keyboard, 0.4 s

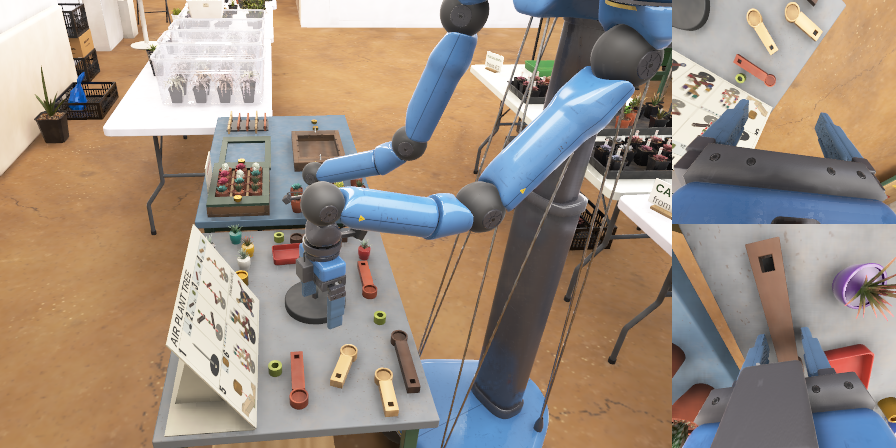R -47 965 1459, 1 100 0, 11 -1 -99, 48. L -12 675 781, 0 100 0, 49 0 -87, 94. Base. Camera 989, 1 53 85, 100 -2 0

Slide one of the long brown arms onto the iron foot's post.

R> f7 s1 x31
